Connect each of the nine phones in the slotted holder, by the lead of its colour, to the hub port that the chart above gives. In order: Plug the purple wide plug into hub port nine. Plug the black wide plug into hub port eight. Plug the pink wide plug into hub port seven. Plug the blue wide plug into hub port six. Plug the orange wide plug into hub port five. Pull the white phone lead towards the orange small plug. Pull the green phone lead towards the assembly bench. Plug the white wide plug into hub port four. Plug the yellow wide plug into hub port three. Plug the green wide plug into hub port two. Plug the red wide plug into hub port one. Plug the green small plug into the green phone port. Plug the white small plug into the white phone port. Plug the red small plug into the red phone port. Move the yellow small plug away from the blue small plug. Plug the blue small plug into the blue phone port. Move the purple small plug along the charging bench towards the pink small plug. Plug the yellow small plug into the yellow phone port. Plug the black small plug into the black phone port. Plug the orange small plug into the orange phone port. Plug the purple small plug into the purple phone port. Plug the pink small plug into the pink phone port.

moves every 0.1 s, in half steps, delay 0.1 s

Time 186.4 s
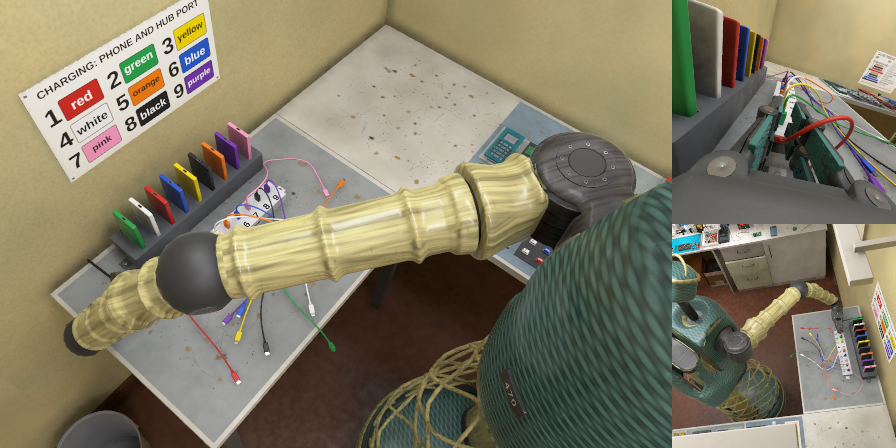C558 R428766386562510578578500438014e464663330

hold
R502498502
hold
R502500500
hold
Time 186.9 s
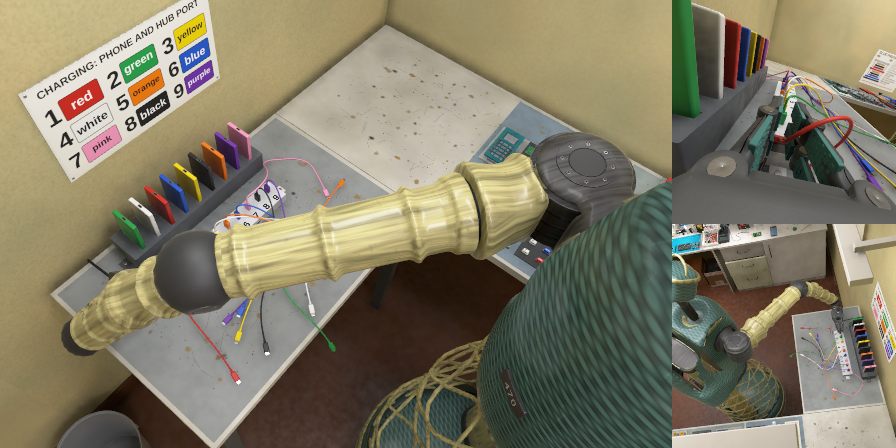C558 R428766386562510578578500438014e464663330

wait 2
R498490498
R497476494
R493456485500500502500
R490442475497502508500
R491444467488504521500
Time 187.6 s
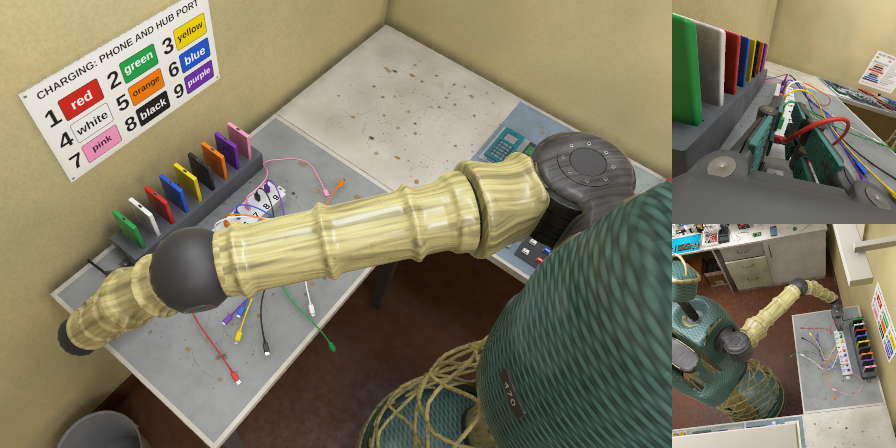C558 R427759384562511578578501438014e463653327

R493454463479506536500
R495468465472508544500
R497478468470510548500
R497488468468512547500
R497492470468514545500
